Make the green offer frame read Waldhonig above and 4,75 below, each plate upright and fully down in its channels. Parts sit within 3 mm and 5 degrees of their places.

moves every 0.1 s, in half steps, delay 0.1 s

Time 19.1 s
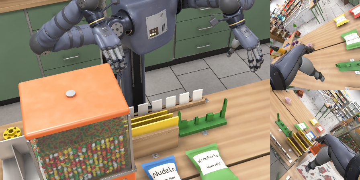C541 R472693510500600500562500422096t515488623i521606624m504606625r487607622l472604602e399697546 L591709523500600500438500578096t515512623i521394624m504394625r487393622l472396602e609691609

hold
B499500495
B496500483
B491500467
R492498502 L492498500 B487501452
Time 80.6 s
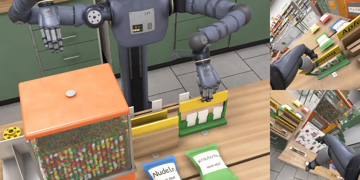C541 R416693543500600500527500404096t515488623i521606624m504606625r487607622l472604602e362697604 L557744510504600496471505596002t515463624i524446625m506446625r490457556l478458551e605702595

L504522499
L504516501
L502506501
hold
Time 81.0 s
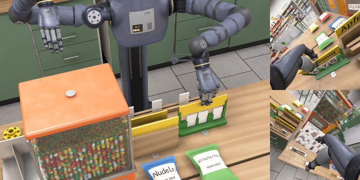C541 R416693543500600500527500404096t515488623i521606624m504606625r487607622l472604602e362697604 L557749510504600496471505596002t515463624i523446625m506447625r490457556l478458551e605704594

hold
hold
Lt500492498i499504499m500504498
L500500500t500497499i500501499m500501499
Lt500501500i500499500m500499500
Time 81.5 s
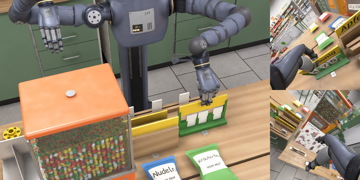C541 R416693543500600500527500404096t515488623i521606624m504606625r487607622l472604602e362697604 L557749510504600495471506596002t515463624i523446625m506446625r490457556l478458551e605705595

L500496500t500502500i500498500m500498500
L500488500t500503500i500497500m500497500
L500476500t500504500i500496500m500496500
L499458502t500512500i500487500m500486500r500502503l500501504
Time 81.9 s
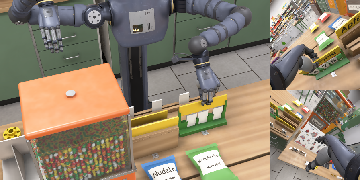C541 R416693543500600500527500404096t515488623i521606624m504606625r487607622l472604602e362697604 L557747510504600496471506596007t514466624i524443625m506444625r490457556l478458551e605704595

L497442505t500520500i500483500m500479500r500503504l500501503e497468503
L495438514t500525501i500477501m500474500r500501505l501502506e500464508
L491444527t500523500i500476500m500477500r500501503l500501503e503468512
L486452547t501514500l500500503
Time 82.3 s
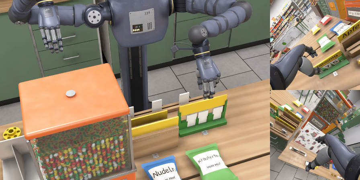C541 R416693543500600500527500404096t515488623i521606624m504606625r487607622l472604602e362697604 L556735513504600495471506596053t514488625i524422626m506419626r490459561l478460556e605698595

L480456563i500491499r500500502l500500502
L479464570r500500502
L480470565
L483478546r500500502l501500501
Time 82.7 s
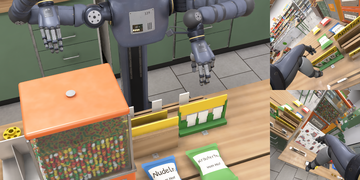C541 R416693543500600500527500404096t515488623i521606624m504606625r487607622l472604602e362697604 L553727524504600495471506596074t515498624i524409625m506409626r490459563l478460558e607693600

L489488528r500500502
L495496512r500500502
Ll500501501
L502500499500500500500
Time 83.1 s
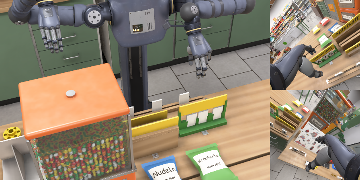C541 R416693543500600500527500404096t515488623i521606624m504606625r487607622l472604602e362697604 L550723532504600495471506596075t515498624i524409625m506409626r490460565l479460559e608691601

hold
hold
hold
hold
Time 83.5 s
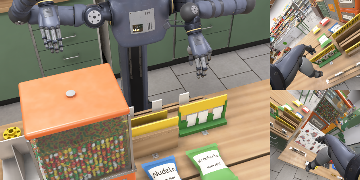C541 R416693543500600500527500404096t515488623i521606624m504606625r487607622l472604602e362697604 L550723532504600495471506596075t515498624i524409625m506409626r490460566l478461560e608691601

hold
hold
hold
hold
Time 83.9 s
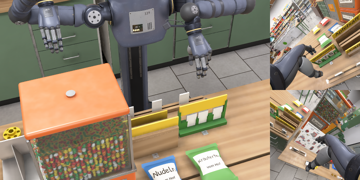C541 R416693543500600500527500404096t515488623i521606624m504606625r487607622l472604602e362697604 L550723531504600495471506596075t515498624i524409625m506409626r490460566l478461560e608691601

done
